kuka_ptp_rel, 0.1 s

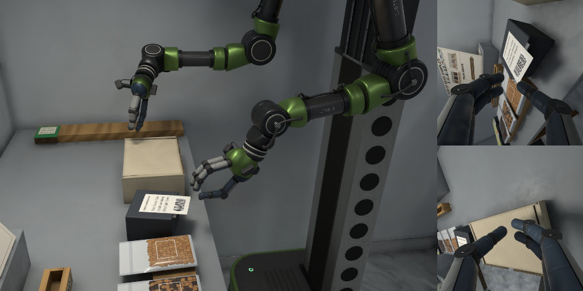R joints 1 7 84 68 -72 90, 575 -72 945, 25 43 -87, -20 -85 -48, 8, tips 0 -13 146, 12 10 147, -12 13 147. L joints 6 -31 113 -2 -58 6, 417 271 920, 88 17 -44, -43 -9 -90, 19, tips 0 19 145, 12 -17 147, -12 -18 146. Torso joints 765. Base. Camera 536 1115 1463, -17 -88 -45, -98 17 3

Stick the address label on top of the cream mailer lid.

R: GRIP(0.5)
R: SET_thumb({thumb_x 0.0, thumb_y 1.4, thumb_z 0.0})
R: SET_index({index_x 0.0, index_y -1.4, index_z 0.0})
R: SET_middle({middle_x 0.0, middle_y -1.4, middle_z 0.0})
L: GRIP(19.7)
